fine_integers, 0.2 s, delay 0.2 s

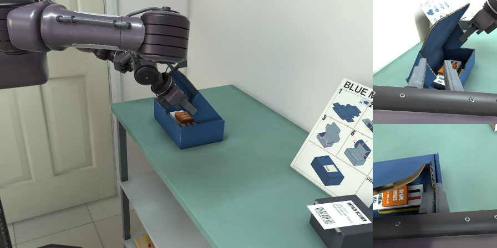R 535 -106 981, 72 -1 -70, -4 -100 -3, 2. L 486 146 1041, 57 -81 -13, -80 -52 -29, 28. Base. Camera 71 -1030 1470, 39 80 -46, 91 -42 4
53466,-10618,98060,-28838,744,-12182,224,48597,14617,104093,16966,-12200,17265,2824,0,0,0

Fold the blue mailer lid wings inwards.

53549,-10610,97976,-28840,777,-12184,43,49748,15188,106203,10506,-15929,17303,2824,12,-3,1
